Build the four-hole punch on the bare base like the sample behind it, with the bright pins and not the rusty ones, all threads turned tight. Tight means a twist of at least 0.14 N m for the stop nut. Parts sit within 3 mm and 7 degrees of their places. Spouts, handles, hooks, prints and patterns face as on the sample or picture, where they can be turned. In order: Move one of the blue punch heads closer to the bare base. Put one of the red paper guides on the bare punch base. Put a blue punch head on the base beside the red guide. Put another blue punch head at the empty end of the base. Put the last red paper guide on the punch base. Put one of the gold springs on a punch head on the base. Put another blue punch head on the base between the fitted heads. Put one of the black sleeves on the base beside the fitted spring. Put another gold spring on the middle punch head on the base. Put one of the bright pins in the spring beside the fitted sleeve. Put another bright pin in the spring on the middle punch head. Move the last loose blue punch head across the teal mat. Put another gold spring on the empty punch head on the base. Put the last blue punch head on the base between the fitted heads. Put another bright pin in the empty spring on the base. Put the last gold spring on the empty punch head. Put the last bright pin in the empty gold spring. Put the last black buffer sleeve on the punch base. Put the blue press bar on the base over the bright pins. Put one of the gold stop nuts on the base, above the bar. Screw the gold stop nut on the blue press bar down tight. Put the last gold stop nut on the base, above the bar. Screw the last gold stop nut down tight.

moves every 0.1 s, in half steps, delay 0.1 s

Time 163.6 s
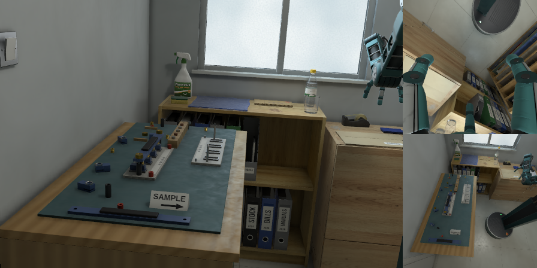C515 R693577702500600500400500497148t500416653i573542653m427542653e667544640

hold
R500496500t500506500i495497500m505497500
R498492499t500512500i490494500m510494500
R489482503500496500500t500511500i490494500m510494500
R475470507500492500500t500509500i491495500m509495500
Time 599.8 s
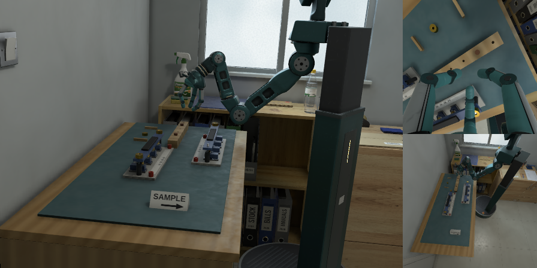C515 R487599720479598502590518539036t500473652i522513652m477513652e544605719

B506501560
R499500502 B505501551
B504500540
B503500528
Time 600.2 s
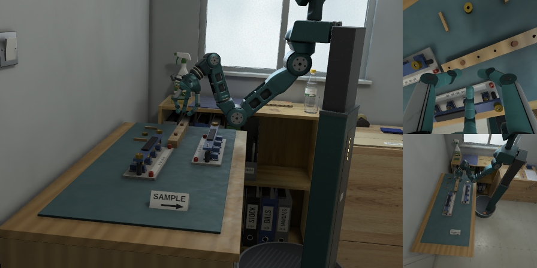C515 R483599698479598498582518554036t500473652i522513652m477513652e539605708

R501498503 B501500516
R501498504
hold
hold
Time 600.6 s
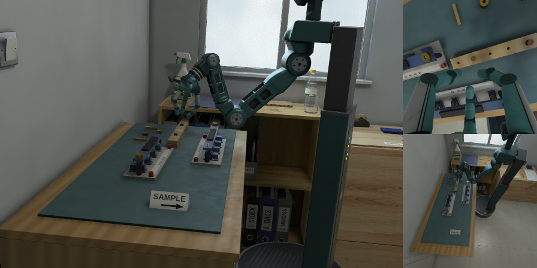C515 R483599693479598497580519557036t500473652i522513652m477513652e539605706

hold
hold
R500496500
R497490501
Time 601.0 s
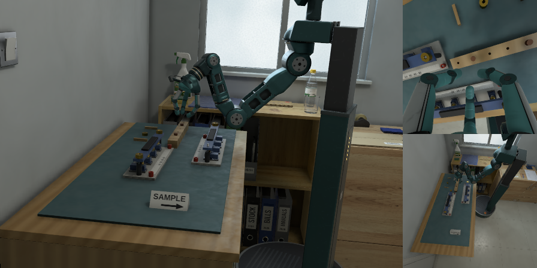C515 R483599693479598497580519557036t500473652i522513652m477513652e539604706

R487486508499502502500
R471486518500506500500
R449498530499510496500
R430514541499512491500
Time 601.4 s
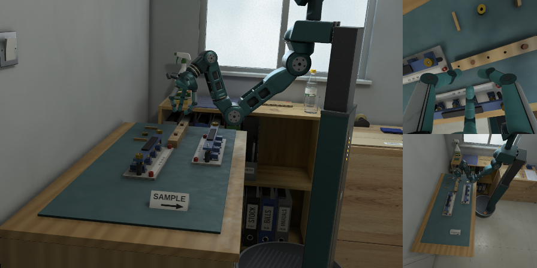C515 R477597697480598498583518554036t500473652i522513652m477513652e535601708

R419530550499512489500
R415542551500512487500
R417550551500512487500
R419554552501512490500
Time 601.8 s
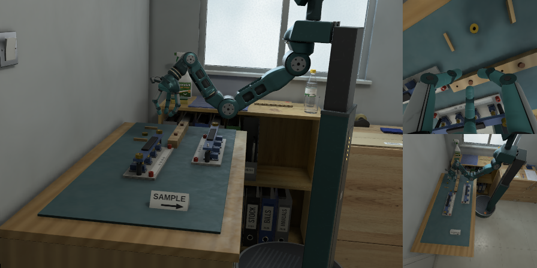C515 R459605707490600499588509546036t500473652i522513652m477513652e529593713

R421558551501512490500
R425560546501510490500
R437558539500508492500
R451552531501506496500
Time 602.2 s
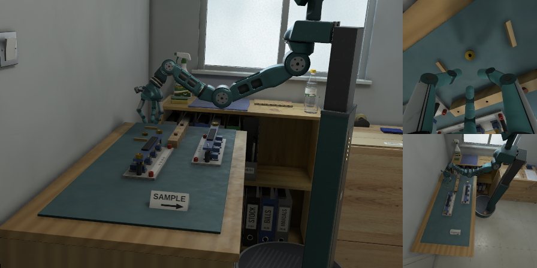C515 R444617717499600499592501539036t500473652i522513652m477513652e523582717

R471536520503504499500
R486518510502502501500
R495506503
R498502499
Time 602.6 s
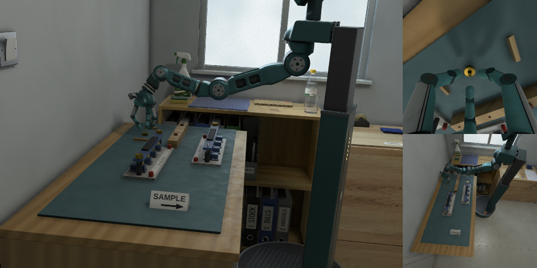C515 R440622720500600500593500537036t500473652i522513652m477513652e521577719

hold
hold
hold
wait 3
R498498499
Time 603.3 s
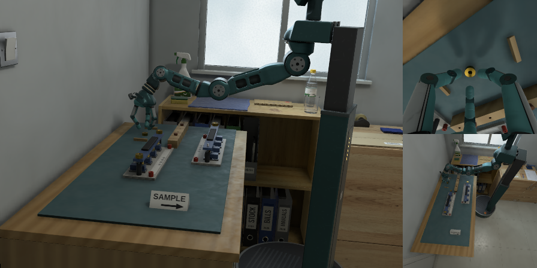C515 R440623720500600500593500537036t500473652i522513652m477513652e521577718

hold
hold
hold
R502510501
R502522501498500499500
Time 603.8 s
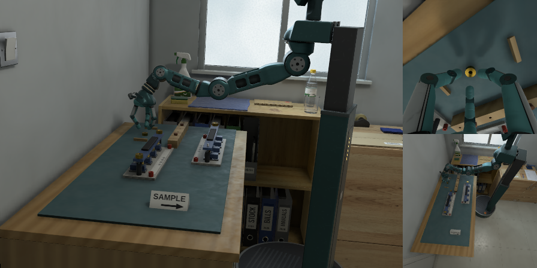C515 R440622720500600500593500537036t500473652i522513652m477513652e521577718

R502532501
R500534500
R500526500
R500514500
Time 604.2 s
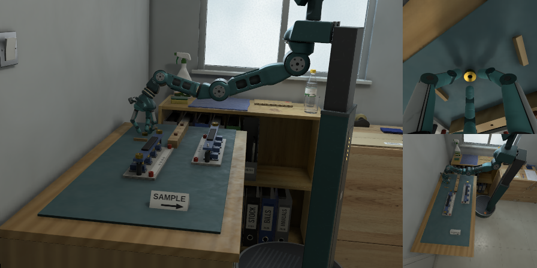C515 R440628720500600499593500537036t500473652i522513652m477513652e521578719

hold
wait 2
Ri501501500
hold
hold
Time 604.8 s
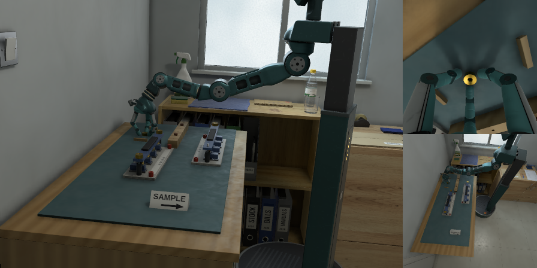C515 R440630720500600499593500537037t500473652i523513652m477513652e521579719

Rt500505500i496498500m503498500
R501500498
Rt500505500
Rt500505500i496498500m503498500
Rt500505500i496498500m503498500
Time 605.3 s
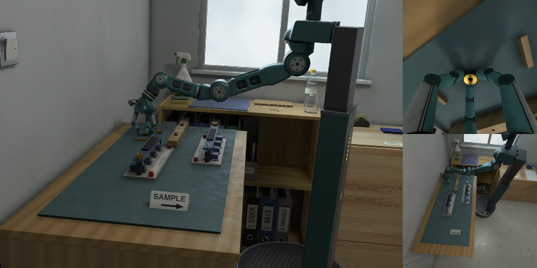C515 R440630720500600499593500537027t500479653i519511652m480511652e522579718

Rt500505500i496498500m503498501
Rt500501500i500500499m503498501
Ri500500499m504498500
Rt500504498i495497498m504498498
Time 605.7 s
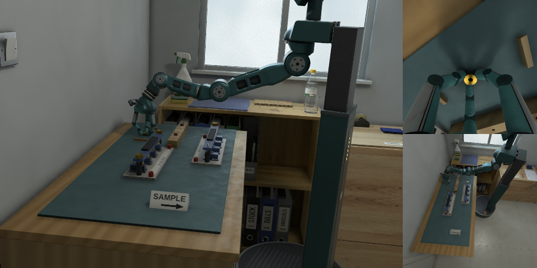C515 R440630720500600499593500537024t500481653i519511652m483510653e522579718

Rt500505498i494496498
R499498502
R501494503
R503484499
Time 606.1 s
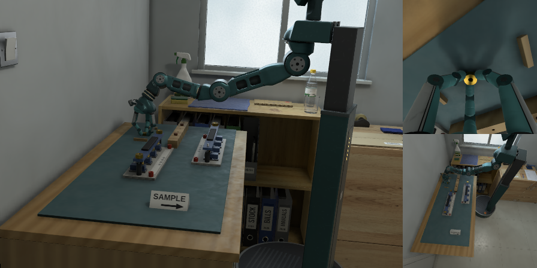C515 R440630720500600499593500537022t500482653i517510652m483510652e522579718

R504468493
R512458481499496502500
R527452467499494504500
R543454451499490504500
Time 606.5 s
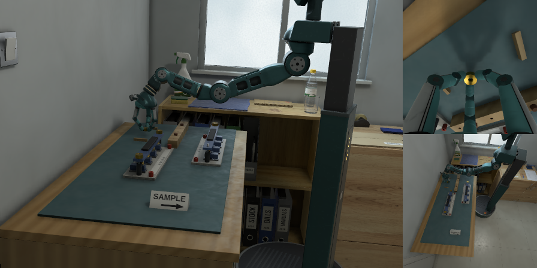C515 R443621716498600499592502539022t500482653i517510652m483510652e523583717

R554454435499488504500
R559460424497486503500
R562464423496484505500
R564466424498484506500
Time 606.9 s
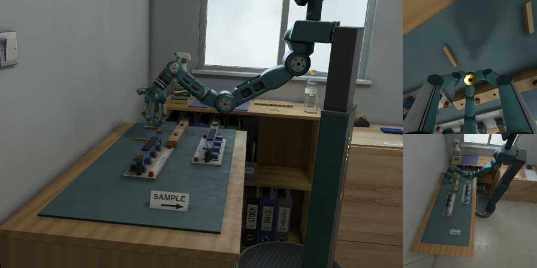C515 R455612701494600497587507548022t500482653i517510652m483510652e529593710

R566470424498484506500
R566472422498482506500
R567474420498480506500
R567478420498480506500
